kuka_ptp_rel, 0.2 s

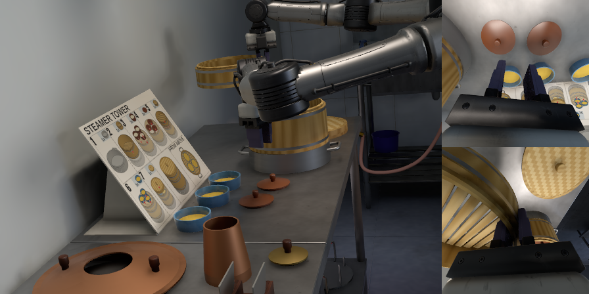R joints 86 38 -72 50 77 -100 -101, 674 -418 254, 0 0 -100, -93 -36 0, 13. L joints 79 27 -87 95 80 -89 54, 534 90 141, 1 0 -100, 23 97 0, 33. Torso joints 292. Base. Camera 26 1503 557, 39 -88 -27, -92 -36 -13

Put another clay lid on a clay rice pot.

R: PTP_REL {A1 0.02, A2 -0.04, A3 -0.01, A4 -0.08, A5 -0.01, A6 0.01, A7 -0.04}
R: GRIP(0.0)
L: PTP_REL {A1 -2.86, A2 3.82, A3 -0.73, A4 -0.08, A5 -2.26, A6 2.74, A7 -1.77}
